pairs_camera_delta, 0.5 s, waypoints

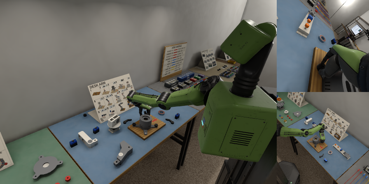R 49 200 1323, 1 96 29, 92 -12 38, 11, tips 13 29 124, 16 65 126, 6 45 69, -10 42 62. Base. Camera 826, 6 -88 -46

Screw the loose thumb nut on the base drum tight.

position x=+0 y=+0 z=+0 rotation rx=+0.0 ry=+0.1 rz=+0.0 grip=+2 thumb thumb_x=-12 thumb_y=+0 thumb_z=+0 index index_x=+13 index_y=-1 index_z=+0 middle middle_x=+0 middle_y=+0 middle_z=+0 ring ring_x=+0 ring_y=+0 ring_z=+0 | base forward=+0 left=+0 turn_left=+0.0
